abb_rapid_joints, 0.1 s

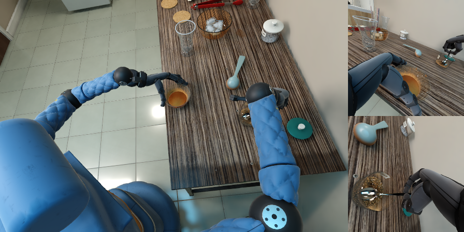R joints 124 30 -109 72 68 -68 37, 775 -272 72, -2 -37 -93, 100 6 -4, 0, tips 17 36 107, 24 51 108, 6 44 65, -13 42 58. L joints 64 40 -42 111 56 -54 70, 640 82 49, 0 -77 -64, -100 0 -1, 96, tips 18 29 112, 29 -106 123, 6 -105 125, -17 -101 121. Torso joints 130. Camera 345 -272 741, 27 37 -89, 64 -76 -13
T_ROB_R: MoveAbsJ [123.8,29.7,-109.2,71.6,68.3,-67.9,37.5], vmax, fine, tool0;
T_ROB_R: g_MoveTo 0.0;
T_ROB_R: Set_thumb [16.8,35.8,106.8];
T_ROB_R: Set_index [24.3,51.1,108.4];
T_ROB_R: Set_middle [5.6,44.5,65.2];
T_ROB_R: Set_ring [-13.5,42.3,58.0];
T_ROB_L: MoveAbsJ [63.8,39.9,-42.4,111.4,56.4,-54.5,69.9], vmax, fine, tool0;
T_ROB_L: g_MoveTo 96.0;
T_ROB_L: Set_thumb [17.5,28.7,112.3];
T_ROB_L: Set_index [29.1,-106.2,123.4];
T_ROB_L: Set_middle [5.6,-105.4,124.7];
T_ROB_L: Set_ring [-17.4,-100.8,121.2];
Set_torso [129.7];

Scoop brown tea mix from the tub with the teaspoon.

T_ROB_R: MoveAbsJ [123.1,30.0,-108.1,68.1,73.3,-66.6,33.5], vmax, fine, tool0;
T_ROB_R: Set_thumb [18.4,39.0,105.7];
T_ROB_R: Set_index [24.4,47.8,106.6];
T_ROB_R: Set_ring [-13.4,42.4,58.0];
T_ROB_L: MoveAbsJ [63.5,39.8,-42.6,111.2,56.0,-54.2,69.8], vmax, fine, tool0;
T_ROB_L: Set_thumb [16.1,24.2,114.9];
T_ROB_L: Set_index [29.1,-101.9,124.8];
T_ROB_L: Set_middle [5.6,-105.4,124.8];
T_ROB_L: Set_ring [-17.6,-101.4,121.3];
